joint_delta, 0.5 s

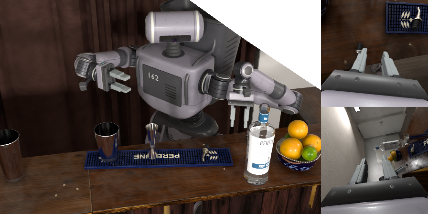R joints 103 7 -73 56 -24 44 32, 518 137 268, -2 100 1, 0 1 -100, 38. L joints 105 109 -53 137 -75 115 58, 226 447 69, 36 20 -91, 50 -86 1, 39. Torso joints 367. Camera 1550 1139 1061, -66 -54 -53, -63 78 -1

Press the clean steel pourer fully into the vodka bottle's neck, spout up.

R501500500500500500501500 L412623589487554498446503
